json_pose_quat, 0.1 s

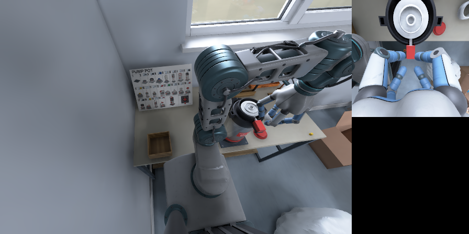R 221 -263 360, 0 0 -100, -71 -71 0, 38, tips 0 -30 156, 28 0 155, 0 27 155, -27 0 155. Base. Camera 9 153 786, 53 -8 -84, -14 -99 0
{"arm": {"position": [0.221, -0.263, 0.360], "rotation": [0.000, 0.924, -0.382, 0.000], "gripper": 0.038, "thumb": [0.000, -0.030, 0.156], "index": [0.028, 0.000, 0.155], "middle": [0.000, 0.027, 0.155], "ring": [-0.027, 0.000, 0.155]}, "base": [0.000, 0.000, 0.000]}

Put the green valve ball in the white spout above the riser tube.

{"arm": {"position": [0.221, -0.263, 0.362], "rotation": [-0.001, 0.924, -0.382, -0.001], "gripper": 0.023, "thumb": [0.000, -0.026, 0.155], "index": [0.021, 0.000, 0.153], "middle": [0.000, 0.020, 0.153], "ring": [-0.020, 0.000, 0.153]}, "base": [0.000, 0.000, 0.001]}
